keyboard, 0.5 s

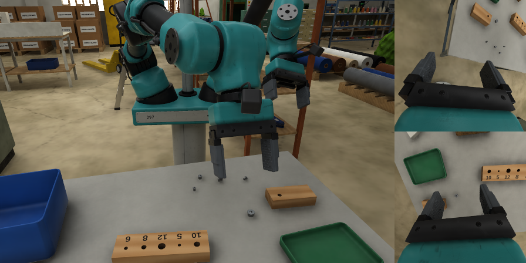R 75 239 369, 9 90 -43, -98 0 -20, 75. L 237 233 682, -2 73 -69, -93 -27 -26, 94. Camera 369, 0 43 90, 100 1 0

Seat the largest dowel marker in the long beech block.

R> d28 f74 w16 k6 q12 l1 x44
